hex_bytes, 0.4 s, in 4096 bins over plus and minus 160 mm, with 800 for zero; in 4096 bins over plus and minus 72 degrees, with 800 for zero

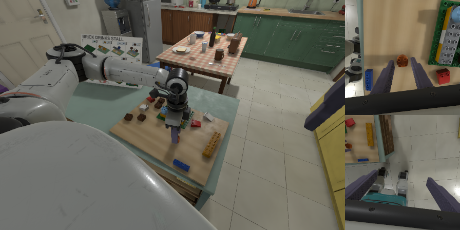R 256 142 84, 0 100 0, 75 0 -66, 128. L 16 466 337, 0 100 0, 25 0 97, 42. Base. Head 41 45. Camera 513, 0 71 70, 100 0 0

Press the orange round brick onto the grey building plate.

8008008008008008000008008028BE800800800AB5800800800800800
